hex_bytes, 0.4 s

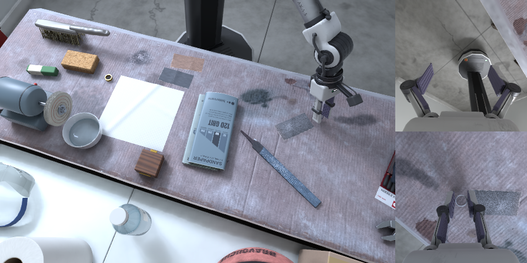R 367 724 352, 19 91 -36, -88 0 -48, 23. L 608 488 620, 0 100 0, -89 0 -45, 96. Camera 1664, -1 92 38, 100 1 0

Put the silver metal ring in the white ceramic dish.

8117FC7C2800800800D68800800800800800800000
